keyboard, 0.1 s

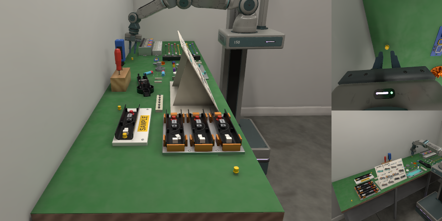R -236 384 1890, -13 99 0, 99 13 -1, 21. Base. Camera 446, -1 40 91, 100 1 0

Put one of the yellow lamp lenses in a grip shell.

> f5
